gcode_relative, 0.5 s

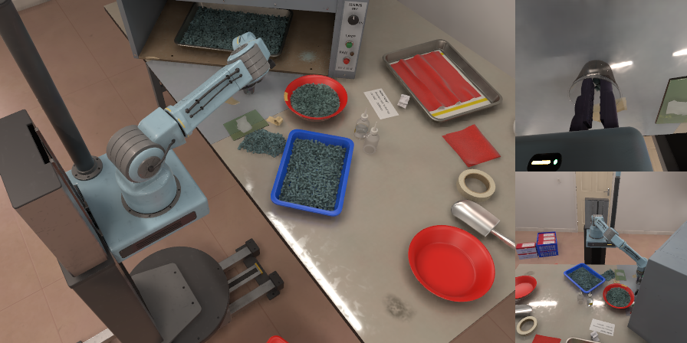R 601 347 30, 3 2 -100, -3 -100 -2, 10. Base. Camera -56 -781 1228, 31 51 -80, 84 -54 -3

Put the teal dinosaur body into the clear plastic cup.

G91 G1 X0.4 Y-0.8 Z5.8 A0.0 B0.0 C0.0 S24.5
